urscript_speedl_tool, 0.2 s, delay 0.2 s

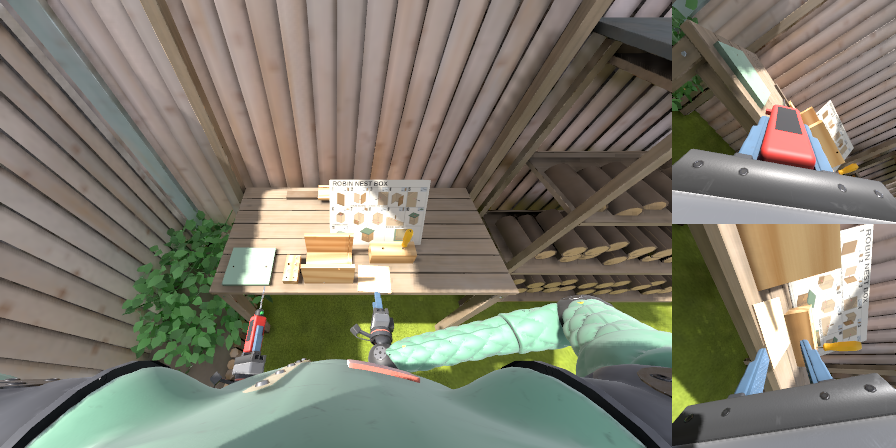R 150 821 283, 5 33 94, 2 -94 33, 45. L -266 806 177, -1 -1 100, 71 -71 0, 42. Base. Head 0 52. Camera 1644, 0 79 61, 100 0 0

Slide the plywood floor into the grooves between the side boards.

speedl(in_tool([0.000, -0.105, 0.072, -0.64, 0.00, -0.01]), a=5) # right
rq_move(151) # right
speedl(in_tool([0.000, 0.000, 0.000, 0.00, 0.00, 0.00]), a=5) # left
rq_move(181) # left
set_base([0.000, 0.000, 0.00])
set_head([0.00, 0.00])
